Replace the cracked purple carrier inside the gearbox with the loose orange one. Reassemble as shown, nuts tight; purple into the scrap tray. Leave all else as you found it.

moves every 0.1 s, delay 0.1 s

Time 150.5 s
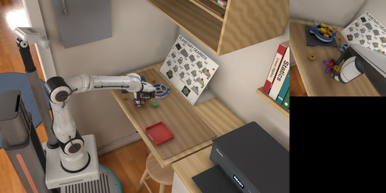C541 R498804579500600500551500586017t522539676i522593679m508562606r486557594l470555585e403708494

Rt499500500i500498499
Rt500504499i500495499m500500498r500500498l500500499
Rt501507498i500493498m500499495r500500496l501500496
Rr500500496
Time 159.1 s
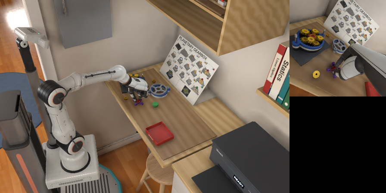C541 R492800583500600499589500546000t522551677i523580679m509562605r486557593l470555585e398708489

Rt500508497i501493497m500499495r500500496l501501496
Rr500500496
Rt501508498i502492498m500500495r500500496l501501496
Ri501492498m500500495r500500496l501501497
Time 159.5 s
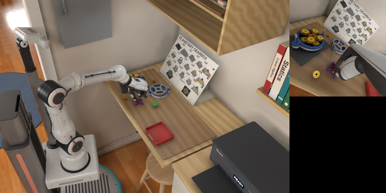C541 R492800583500600499589500546000t521551676i523579678m509562601r486557590l470556581e398708489

Rr500500496l501501497
R500498500m500500496r499501496l500501497
R500490501500499500500m500500496r499501496l500501497
R499481504501496500500
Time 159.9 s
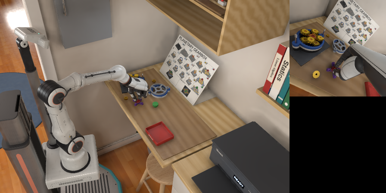C541 R492800583500600499589500546000t521551677i523579679m509562596r486558585l470557577e398708489

R497480511501490500500m500500496r500501496l500501497
R496485518500485500500
R496488522500482501500m500501497r500502498l500501497
R496488522501482501500
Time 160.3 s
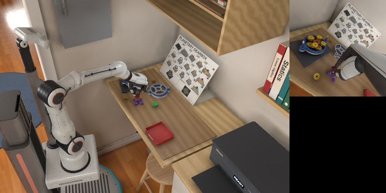C541 R490793588501600500581500558000t521551677i523578678m509562591r486559581l469559574e399708489

R496489522501482500500m500502498r499502499
R495489523501481500500
R495489523501481501500
R495489522502482501500
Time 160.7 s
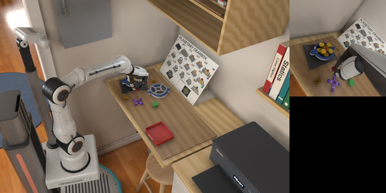C541 R489788598501600499562500579000t521551677i523578678m509564589r485561580l469560572e403708494

R495490522502482501500
R495490522502481501500
R496492523501481501500
R495494523501481501500
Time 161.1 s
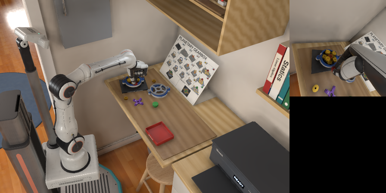C541 R486783608500600500537500593000t521551677i523578678m509564589r485561580l469560572e409708500

R495496522502482501500
R495496522502482500500
R495497522501482500500
R495499520501484501500
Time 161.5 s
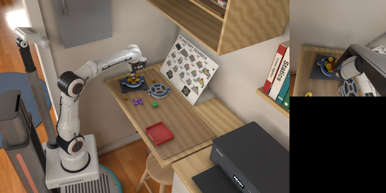C541 R485781619501600501509499600000t521551677i523578678m509564589r485561580l469560572e417710509

R497504513501489501500
R498508507501493501500
R499506503
hold
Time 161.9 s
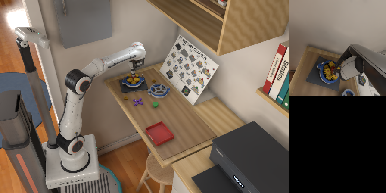C541 R483783626500600501491499600000t521551677i523578678m509564589r485561580l469560572e422713516

hold
hold
hold
R499499499500499500500
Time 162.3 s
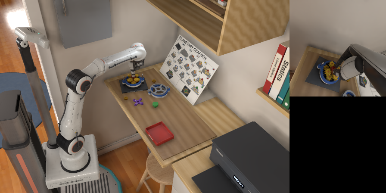C541 R483783626499600501490499600000t521551677i523578678m509564589r485561580l469560572e423713516

R499500500500497500500
R500500501500497501500
R501500500500498501500
R500502499
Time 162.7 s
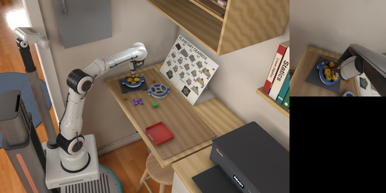C541 R483784626499600501487499599000t521551677i523578678m509564589r485561580l469560572e424714517

R499502499500499500500
R499503500
R499503499
R499503499
